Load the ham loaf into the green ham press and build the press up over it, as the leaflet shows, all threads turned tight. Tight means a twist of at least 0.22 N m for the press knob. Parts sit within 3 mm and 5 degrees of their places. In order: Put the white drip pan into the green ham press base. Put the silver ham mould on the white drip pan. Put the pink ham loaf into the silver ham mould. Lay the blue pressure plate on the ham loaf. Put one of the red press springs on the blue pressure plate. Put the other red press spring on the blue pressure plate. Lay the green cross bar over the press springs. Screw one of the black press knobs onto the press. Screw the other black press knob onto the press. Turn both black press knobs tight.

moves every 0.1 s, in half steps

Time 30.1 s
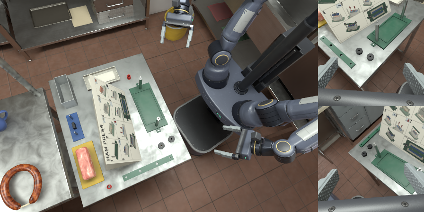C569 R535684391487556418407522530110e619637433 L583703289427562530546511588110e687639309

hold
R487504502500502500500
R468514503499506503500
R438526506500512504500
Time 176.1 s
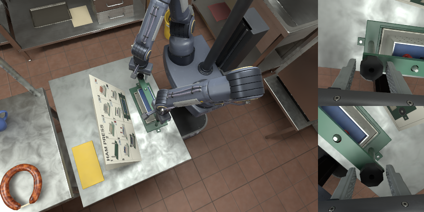C569 R498740380500600500404500528049e523621423 L522740323501600500457500590050e574624313

R501472502e520492512 L501472502500502500500
R503448505500494500500e531486531 L504448500500496500500
R507428510500484500500 L510428497498484501500
R509420518500474500500 L520420495500474500500
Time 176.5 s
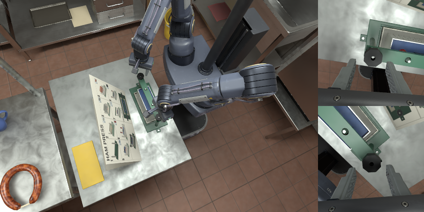C569 R498728381500600500402500520049e529619431 L523728322500600500451500587050e583622314

R511422526500468500500 L527422491500470500500
R512436528500472500500 L526436489500472500500
R512456523500482500500 L523456493500482500500
R506474513502490499500 L513474496500490500500
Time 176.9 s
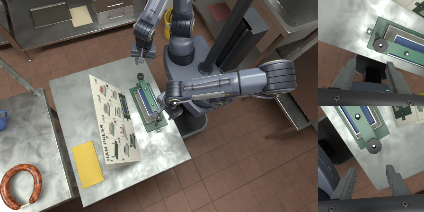C569 R500716386500600499400500502049e533618445 L529716320500600500437500577050e597621317

R503490505
R501498502500500500500 L502498499
hold
hold
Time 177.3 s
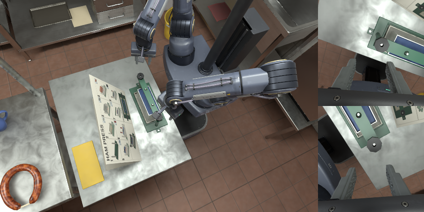C569 R500715387500600500400500502049e533618446 L529715320500600500436500577050e598621318

hold
hold
hold
hold
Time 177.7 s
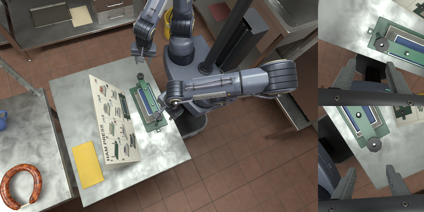C569 R500715387500600500400500502049e533618446 L529715320500600500436500577050e598621318

hold
hold
hold
hold
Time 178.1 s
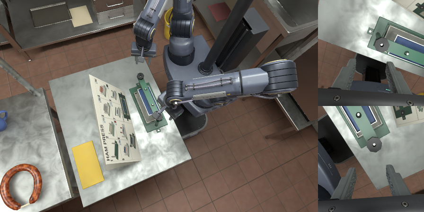C569 R500715387500600500400500502049e533618446 L529715320500600500436500577050e598621318

done
